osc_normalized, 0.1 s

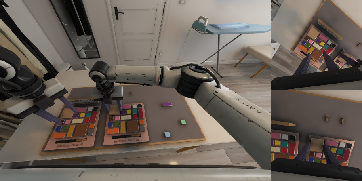R 398 123 844, 0 0 -100, 8 -100 0, 57. L 317 300 934, 0 0 -100, 76 -65 0, 55. Base. Head 0 50. Camera 147 0 1304, 64 0 -77, 0 -100 0

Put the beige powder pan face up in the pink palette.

[0.000, 0.000, 0.000, 0.000, 0.000, 0.000, 0.21, 0.000, 0.000, 0.000, 0.000, 0.000, 0.000, 0.14, 0.000, 0.000, 0.000, 0.000, 0.000]
